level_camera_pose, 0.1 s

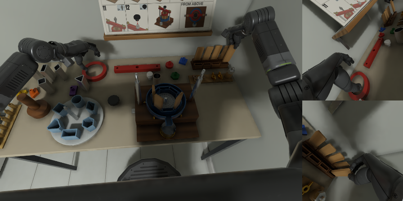R 420 477 608, 34 94 2, -9 2 100, 4, tips 15 38 124, 23 57 126, 6 56 125, -10 41 56, -22 41 52. L -272 473 493, 13 97 22, -50 25 -83, 70, tips 15 -4 124, 23 -89 125, 6 -89 125, -10 -41 65, -22 -39 59. Base. Head -4 57. Camera 624, 0 86 51, 100 0 0
R605619402534594502491502600004t500500500i500500500m500500500r500500500l500500500 L432618373513597522450525417070t500500500i500500500m500500500r500500500l500500500 B500500500 E500500

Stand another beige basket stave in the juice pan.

R602606405533594496482510598000t502517494i498492497m500491496r500502499 Lt500499500r500500499
